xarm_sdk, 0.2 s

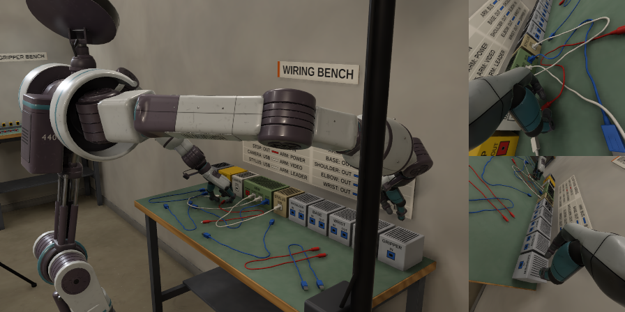R 762 -583 207, 37 -10 -92, 27 96 0, 14, tips 21 34 153, 23 83 155, 8 54 93. L 686 235 8, 25 14 -96, -54 84 -1, 13, tips 24 -34 133, 26 -82 135, 9 -54 93. Base. Camera -370 -1276 739, 58 77 -27, 80 -60 -2
right.set_servo_cartesian([762.1, -582.7, 206.6, -179.9, 22.6, 164.4])
right.set_gripper_position(101)
right.move_thumb(21.5, 33.9, 153.3)
right.move_index(23.1, 82.5, 154.7)
right.move_middle(8.3, 54.2, 92.5)
left.set_servo_cartesian([686.5, 235.3, 7.9, -179.1, 16.7, -147.2])
left.set_gripper_position(96)
left.move_thumb(24.1, -34.4, 133.3)
left.move_index(25.7, -82.1, 135.4)
left.move_middle(8.6, -54.3, 93.1)
base.move(0.0, 0.0, 0.0)

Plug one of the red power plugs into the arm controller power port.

right.set_servo_cartesian([761.9, -582.9, 206.5, -179.9, 22.5, 164.4])
right.move_thumb(21.5, 34.4, 153.3)
right.move_index(23.0, 82.4, 154.6)
right.move_middle(8.1, 54.4, 92.0)
left.set_servo_cartesian([686.2, 235.2, 3.4, -179.1, 16.7, -147.2])
left.set_gripper_position(86)
left.move_thumb(24.2, -34.6, 133.1)
left.move_index(25.7, -81.1, 134.9)
left.move_middle(7.6, -54.4, 92.9)
base.move(-0.1, 0.0, 0.0)
